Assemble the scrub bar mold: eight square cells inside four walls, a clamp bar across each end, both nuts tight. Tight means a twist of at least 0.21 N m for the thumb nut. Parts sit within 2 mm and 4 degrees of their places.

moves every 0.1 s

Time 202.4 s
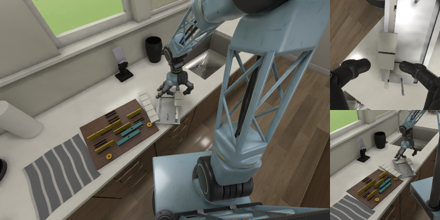C557 R523656381513599497401513507058t500459664i530624658m500540666r470621660e540505307

Rt500456514i500472518m500543513r500476515
Rt500458508i500472516m500541507r500480512
Rt500473501m500524501r500489505
Rt500488499m500511499r500499500
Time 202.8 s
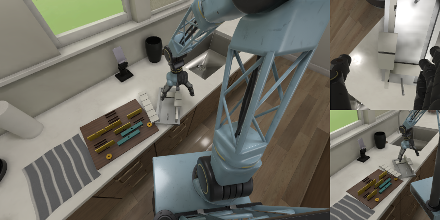C557 R523656381513599497401514507150t500413678i530594677m500586679r470592680e540505307

Rt500494498m500504499r500504497
hold
R500500500500501500500t500500499i500497501m500498500r500499498
R500499500500502500500t500504499i500494500m500494500r500495498
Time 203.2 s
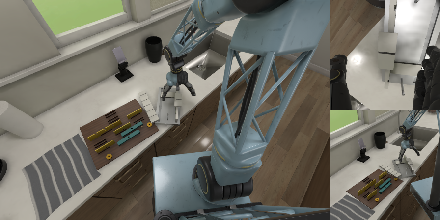C557 R523656381513599497401514508152t500409676i530591678m500589678r470590680e540505307

R501499500500505500500t500508500i500491500m500491500r500491498
R502498500500510500500t500510499i500489499m500490499r500492497
R503497500500517500500t500510499i500490499m500489499r500493498
R503496500501523501500t500509499i500489499m500489499r500492499
